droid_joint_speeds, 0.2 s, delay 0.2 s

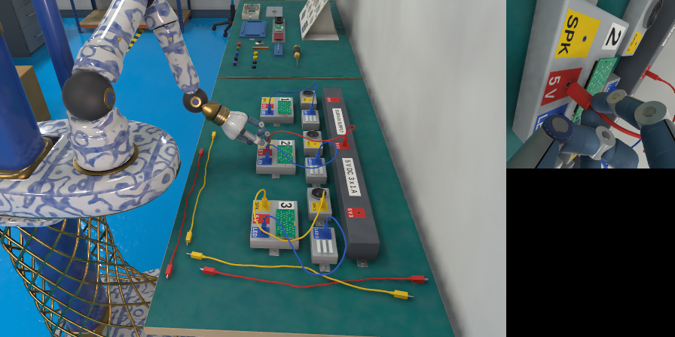R joints -81 56 -29 132 47 -37 31, 453 241 67, 82 -1 -58, 57 -15 81, 15, tips 0 28 102, 8 5 145, -8 4 145. Torso joints 589. Base. Camera 484 -824 780, -5 79 -61, 100 5 -2

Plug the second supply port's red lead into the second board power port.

[0.01, 0.07, 0.03, -0.04, 0.02, -0.02, 0.02, 0.98, 0.000, 0.000, 0.000, 0.000, 0.000, 0.000, 0.000, 0.000, 0.000, -0.001, 0.000, 0.000, 0.00]
